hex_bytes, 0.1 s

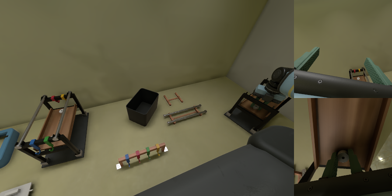R 632 503 450, 0 100 0, 77 0 -64, 25. L -488 20 85, -23 7 97, 91 37 19, 110. Base. Head -20 44. Camera 639, 0 70 72, 100 0 0

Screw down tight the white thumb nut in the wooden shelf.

8008008008027FFAA5FFF800800800800800800000800800800800800
